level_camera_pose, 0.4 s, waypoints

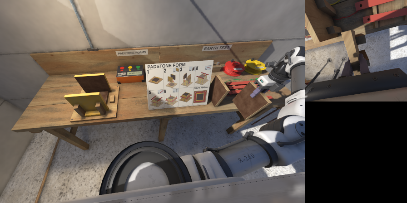R 554 451 385, 0 100 2, 100 0 8, 18. Base. Camera 648, 0 80 60, 100 0 0
R638613346500600502600500508018 B500500500

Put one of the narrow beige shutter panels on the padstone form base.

R638613347500600502600500508000 B531513500
